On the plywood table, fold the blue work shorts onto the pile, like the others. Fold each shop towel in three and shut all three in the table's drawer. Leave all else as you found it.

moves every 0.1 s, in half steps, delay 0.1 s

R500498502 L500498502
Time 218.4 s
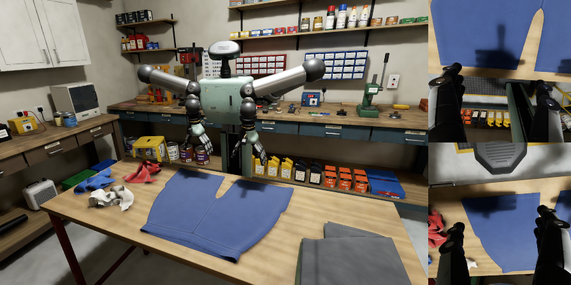C522 R471621523500600500591500458126t500425645i523574647m500574647r477574647e412525560 L536623493500600500409500541126t500576645i523426647m500426647r477426647e604526502

R502498504500498500500t500503500i500496500m500496500r500496500 L498498500500498500500t500496500i500504500m500504500r500504500
R506500506500496500500t500507500i500493500m500493500r500493500 L498498494500496500500t500493500i500507500m500507500r500507500
R510500508500492500500t500510500i500490500m500490500r500490500 L496498488500492500500t500490500i500510500m500510500r500510500
R514500510500490500500t500510500i500490500m500490500r500490500 L496500482500490500500t500489500i500510500m500510500r500510500
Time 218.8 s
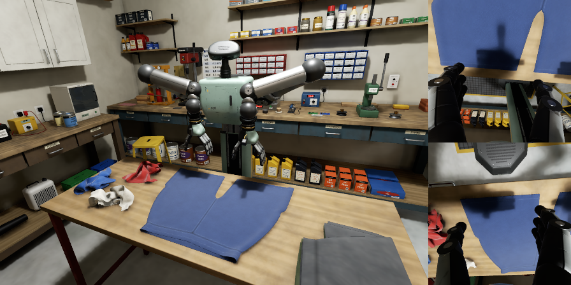C522 R472621524499600500592500460120t500430646i523568647m500568647r477568647e412525560 L536623491500600501408500539121t500570645i523432647m500432647r477432647e604526502

R520500512500486500500t500509499i500490499m500490499r500490499 L494500476498488500500t500491500i500510500m500510500r500510500
R524502514500484500500t500507499i500490499m500490499r500490499 L494498470498484500500t500493500i500511500m500511500r500511500
R526502514500484500500t500506500i500490500m500490500r500490500 L493498468500484500500t500494500i500511500m500511500r500511500
R526502514500484498500t500506500i500489500m500489500r500489500 L491500468500484500500t500494500i500511500m500511500r500511500
